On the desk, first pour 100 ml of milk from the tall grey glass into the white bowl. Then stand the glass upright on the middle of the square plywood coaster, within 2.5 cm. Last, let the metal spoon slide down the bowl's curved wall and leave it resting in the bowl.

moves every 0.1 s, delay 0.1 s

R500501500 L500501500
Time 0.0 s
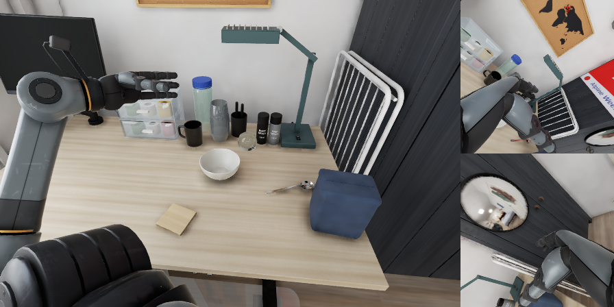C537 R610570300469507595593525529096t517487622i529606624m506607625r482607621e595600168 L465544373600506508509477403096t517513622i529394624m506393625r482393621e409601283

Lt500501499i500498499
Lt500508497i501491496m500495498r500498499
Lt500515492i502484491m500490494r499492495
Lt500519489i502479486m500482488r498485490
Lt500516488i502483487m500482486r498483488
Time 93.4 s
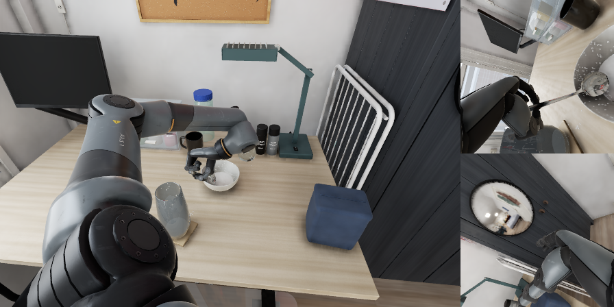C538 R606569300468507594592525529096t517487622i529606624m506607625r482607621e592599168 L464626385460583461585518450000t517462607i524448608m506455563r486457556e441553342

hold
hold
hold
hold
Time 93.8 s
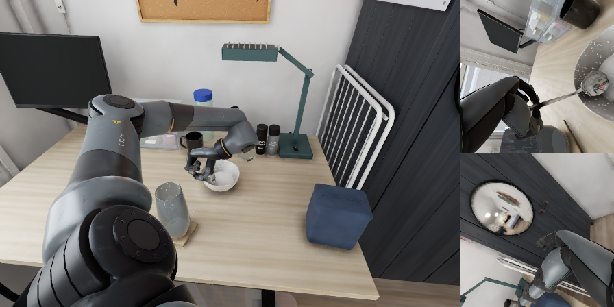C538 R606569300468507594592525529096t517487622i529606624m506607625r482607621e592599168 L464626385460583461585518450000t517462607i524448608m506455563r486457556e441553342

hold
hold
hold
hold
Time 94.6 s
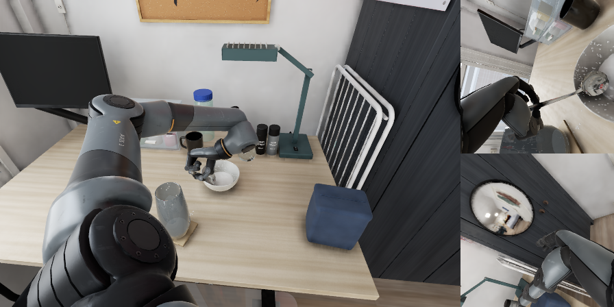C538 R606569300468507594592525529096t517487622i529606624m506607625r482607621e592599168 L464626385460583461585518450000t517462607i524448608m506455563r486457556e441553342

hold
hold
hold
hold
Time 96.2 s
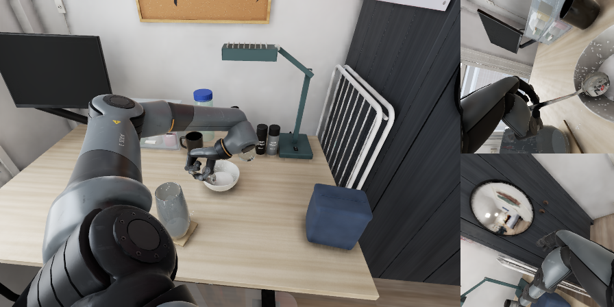C538 R606569300468507594592525529096t517487622i529606624m506607625r482607621e592599168 L464626385460583461585518450000t517462607i524448608m506455563r486457556e441553342

hold
hold
hold
hold
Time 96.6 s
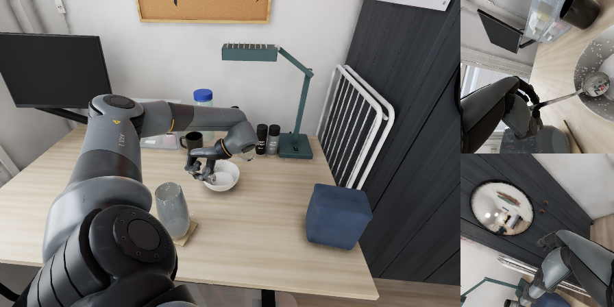C538 R606569300468507594592525529096t517487622i529606624m506607625r482607621e592599168 L464626385460583461585518450000t517462607i524448608m506455563r486457556e441553342

hold
hold
hold
hold
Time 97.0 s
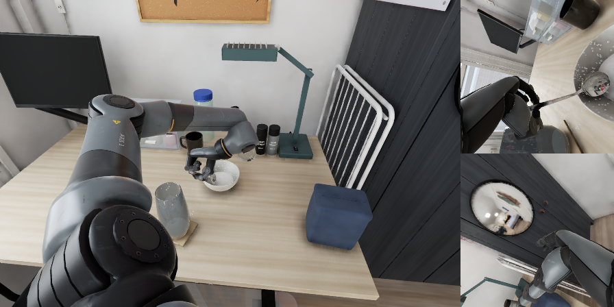C538 R606569300468507594592525529096t517487622i529606624m506607625r482607621e592599168 L464626385460583461585518450000t517462607i524448608m506455563r486457556e441553342

hold
hold
hold
hold
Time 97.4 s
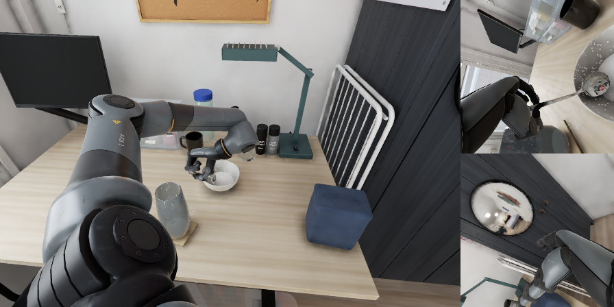C538 R606569300468507594592525529096t517487622i529606624m506607625r482607621e592599168 L464626385460583461585518450000t517462607i524448608m506455563r486457556e441553342

Lt501496498
hold
hold
hold
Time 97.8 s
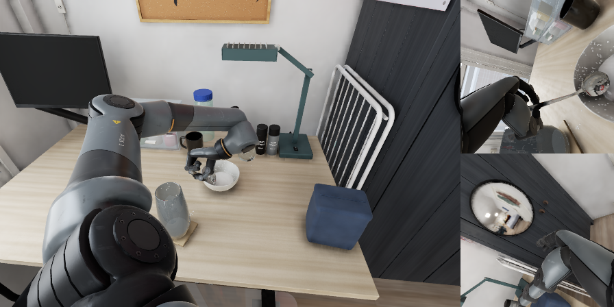C538 R606569300468507594592525529096t517487622i529606624m506607625r482607621e592599168 L464626385460583461585518450000t517462607i524448608m506455563r486457556e441553342

hold
hold
hold
hold
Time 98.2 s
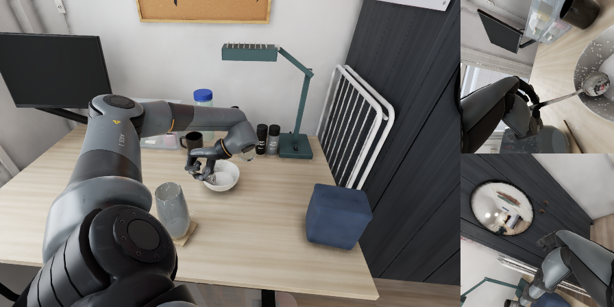C538 R606569300468507594592525529096t517487622i529606624m506607625r482607621e592599168 L464626385460583461585518450000t517462607i524448608m506455563r486457556e441553342

hold
hold
hold
hold
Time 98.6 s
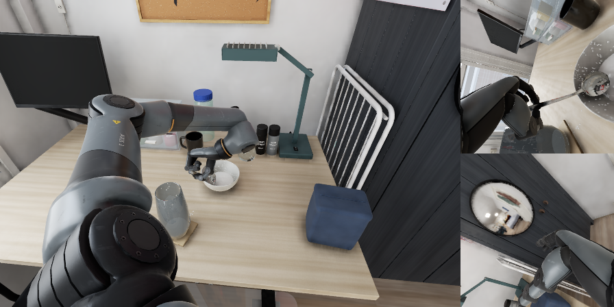C538 R606569300468507594592525529096t517487622i529606624m506607625r482607621e592599168 L464626385460583461585518450000t517462607i524448608m506455563r486457556e441553342

hold
hold
hold
hold
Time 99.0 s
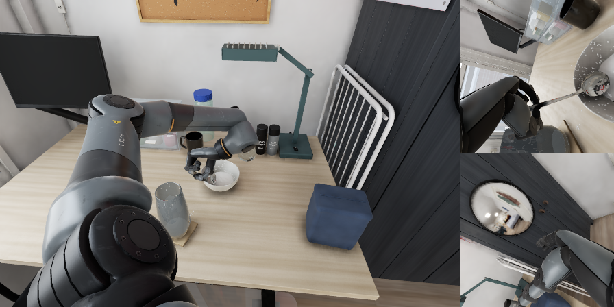C538 R606569300468507594592525529096t517487622i529606624m506607625r482607621e592599168 L464626385460583461585518450000t517462607i524448608m506455563r486457556e441553342

hold
hold
hold
hold
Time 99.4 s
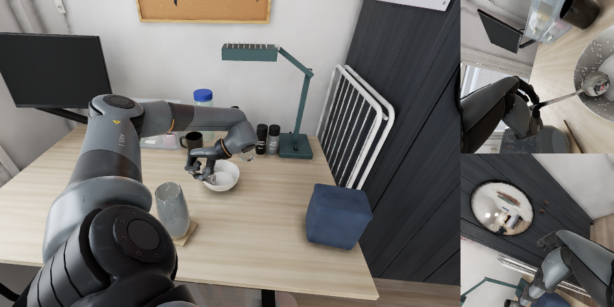C538 R606569300468507594592525529096t517487622i529606624m506607625r482607621e592599168 L464626385460583461585518450000t517462607i524448608m506455563r486457556e441553342

hold
hold
hold
hold
